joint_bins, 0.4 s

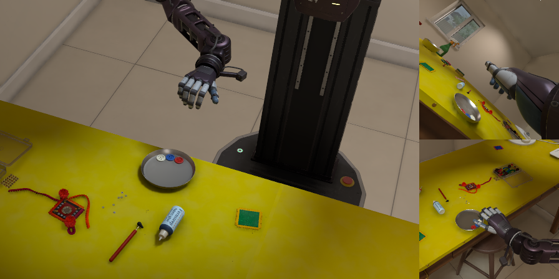R joints -2 53 -34 130 -43 -50 81, 466 -197 93, 76 -2 -65, 65 6 75, 0, tips 54 81 67, 19 67 88, 4 70 93, -11 66 89, -26 58 76. Torso joints 591. Camera 1629 145 1128, -71 -18 -68, -32 94 8

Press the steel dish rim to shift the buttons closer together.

136 115 127 101 121 144 134 0 128 128 128 128 128 128 128 128 128 128 128 128 128 128 128 128
